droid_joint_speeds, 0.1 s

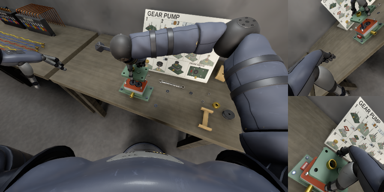R joints 98 5 -96 99 62 -97 110, 505 59 1031, 0 0 -100, 96 -29 0, 86, tips 15 -4 125, 24 98 125, 6 98 125, -10 43 56, -22 42 51. L joints 77 102 -64 121 105 -63 -10, 401 401 1092, 0 0 -100, -87 50 0, 96, tips 15 12 123, 21 -106 124, 4 -106 125, -13 -107 122, -28 -104 102. Torso joints 714. Base. Head 1 58. Camera 120 4 1410, 52 1 -85, 2 -100 0

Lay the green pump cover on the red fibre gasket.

[-0.10, -0.09, -0.08, -0.08, -0.05, 0.00, 0.18, 0.25, -0.013, -0.004, -0.009, 0.000, 0.000, 0.000, 0.000, 0.000, 0.000, 0.000, 0.000, 0.000, 0.000, 0.000, 0.000, -0.01, 0.02, -0.03, -0.01, 0.01, 0.04, -0.05, 0.00, 0.000, 0.000, 0.000, 0.000, 0.000, 0.000, 0.000, 0.000, 0.000, 0.000, 0.000, 0.000, 0.000, 0.000, 0.000, 0.008, 0.000, 0.000, 0.00, 0.00, 0.00]
